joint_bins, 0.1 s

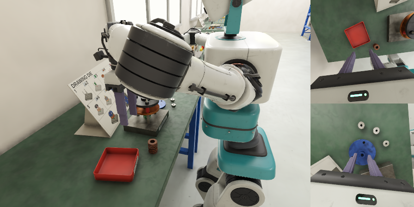R joints 95 55 -101 110 -90 82 -2, 433 -251 906, 0 0 -100, -83 55 0, 42. L joints 136 55 -118 119 118 -88 54, 365 240 1066, 0 0 -100, -6 -100 0, 54. Torso joints 366. Base. Camera 112 724 1394, 28 -84 -47, -96 -29 -5

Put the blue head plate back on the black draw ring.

125 128 127 127 125 125 128 82 128 128 128 128 128 128 128 108 128 128 128 128
